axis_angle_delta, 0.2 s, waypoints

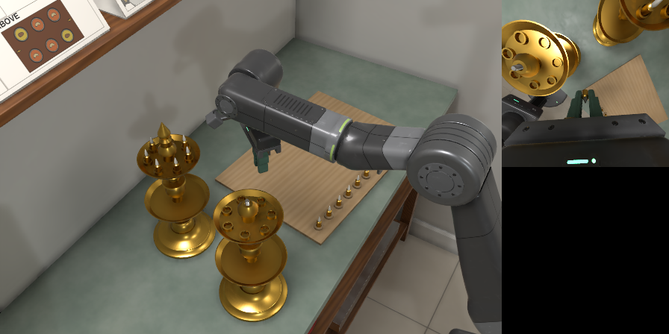R 622 -190 1112, 0 -1 -100, 64 -77 0, 12. Base. Camera 346 550 1912, 26 -65 -72, -94 -34 -4

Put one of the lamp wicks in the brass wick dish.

position: 1.9 4.1 2.3; rotation: 0.98 -0.18 0.10 0.3; gripper: 0.0
base: 0.0 0.0 0.0
